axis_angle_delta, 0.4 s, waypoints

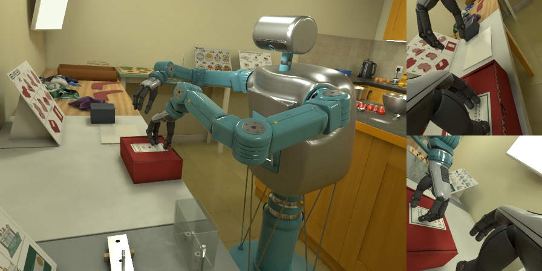R 572 -215 166, 30 28 -91, 59 69 41, 50, tips 15 15 124, 21 79 126, 4 79 125. L 537 -56 84, 6 1 -100, -53 85 -2, 34, tips 15 -22 124, 21 -71 125, 4 -71 125. Base. Camera 784 922 458, -36 -88 -31, -93 35 10

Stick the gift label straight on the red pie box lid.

right position: 1.5 -2.9 1.3; rotation: -0.10 0.57 0.81 5.5; gripper: 5.0; thumb: 0.0 0.0 0.0; index: 0.0 0.0 0.0; middle: 0.0 0.0 0.0
left position: 0.0 0.0 -0.8; rotation: 0.59 0.77 -0.25 0.3; gripper: 3.3; thumb: 0.0 0.0 0.0; index: 0.0 0.0 0.0; middle: 0.0 0.0 0.0
base: 0.0 0.0 0.0
